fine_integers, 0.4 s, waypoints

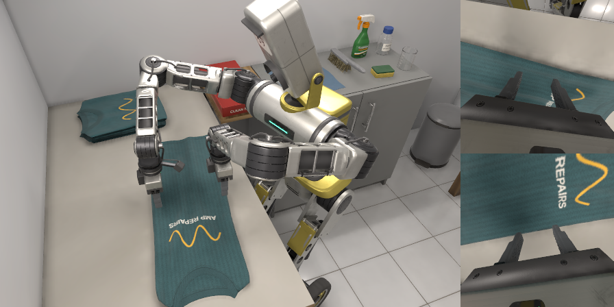R 441 -188 864, 0 0 -100, 44 90 0, 61. L 252 -94 864, 0 0 -100, 44 90 0, 59. Base. Camera 742 549 1748, -46 -57 -68, -77 64 -1
44111,-18841,86361,7142,30559,4,6051,25183,-9435,86376,-7118,-30577,17,5943,0,0,0

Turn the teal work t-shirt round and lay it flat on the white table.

43633,-20097,86358,7507,30469,16,6051,24884,-10133,86369,-7521,-30472,13,5943,-1,0,157
